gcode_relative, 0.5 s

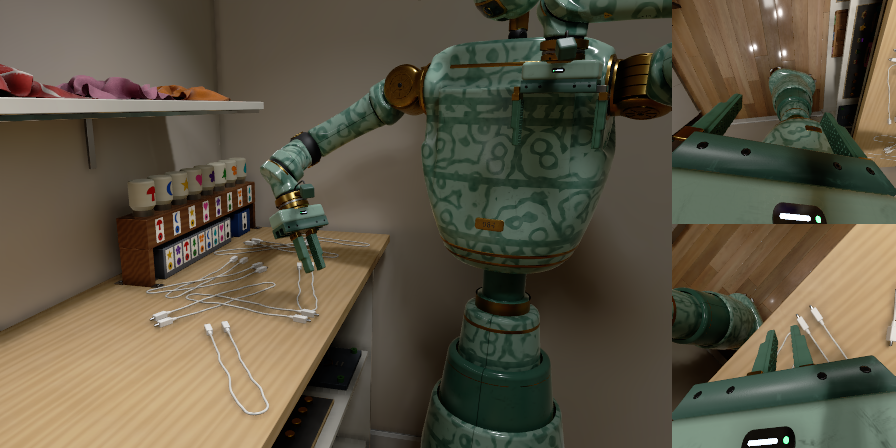R 386 -278 95, 12 49 -86, 97 -25 0, 20. L 295 141 359, 0 0 -100, 0 -100 0, 110. Base. Camera 1195 317 412, -81 -54 -22, -56 83 0

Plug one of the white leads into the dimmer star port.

T1 G91 G1 X38.8 Y2.4 Z-45.0 A0.1 B-0.1 C16.2 S19.8
T2 G91 G1 X0.3 Y0.1 Z-0.1
